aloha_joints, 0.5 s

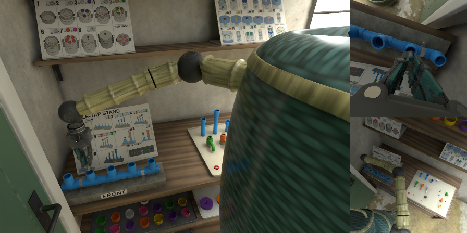R joints 92 -19 71 64 -79 -73 91, 659 431 169, -1 0 -100, 18 98 0, 11. Torso joints 774. Base. Camera -90 328 722, 81 -34 -48, -41 -91 -4
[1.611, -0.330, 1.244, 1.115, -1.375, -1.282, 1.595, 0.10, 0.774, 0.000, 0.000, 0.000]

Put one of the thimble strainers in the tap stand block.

[1.596, -0.339, 1.211, 1.115, -1.391, -1.245, 1.608, 0.00, 0.774, 0.000, 0.000, 0.000]
